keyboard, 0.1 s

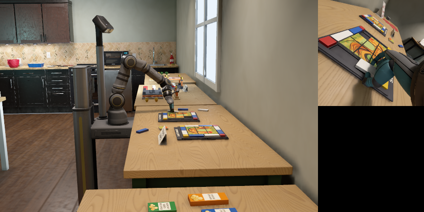R 91 456 2140, 21 98 -1, -2 0 -100, 14, tips 14 20 91, 15 57 92, 5 38 53. Base. Camera 476, 0 19 98, 100 1 0

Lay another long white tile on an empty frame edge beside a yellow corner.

> r6 z3 thumb 0 -2 0
